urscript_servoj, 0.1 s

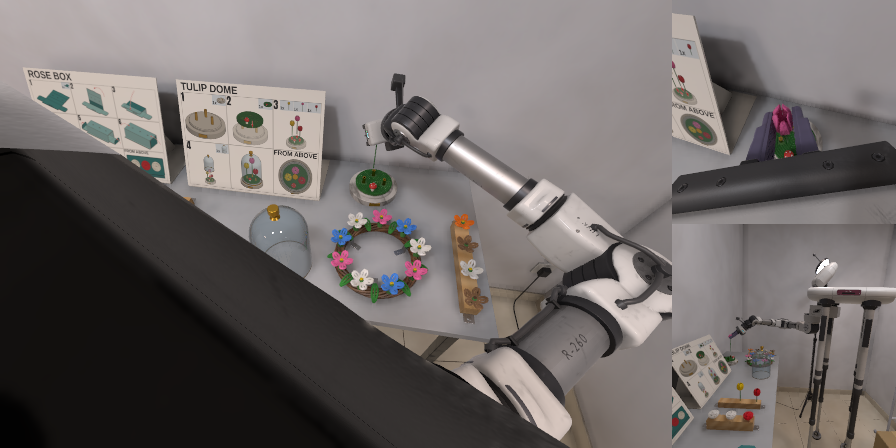R joints 32 86 -83 109 -123 55 32, 803 304 222, 57 56 -61, 76 -64 12, 21. Torso joints 650. Base. Head 34 52. Camera 232 42 635, 51 35 -78, 56 -83 0
servoj([0.5562, 1.4962, -1.4464, 1.9106, -2.1523, 0.9566, 0.5631])
rq_move(207)
set_torso([0.650])
set_base([0.000, 0.000, 0.0000])
set_head([0.5991, 0.9007])

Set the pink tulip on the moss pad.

servoj([0.4947, 1.4824, -1.4830, 1.7879, -2.1618, 0.8930, 0.5226])
rq_move(210)
set_torso([0.651])
set_base([0.000, 0.000, -0.0001])
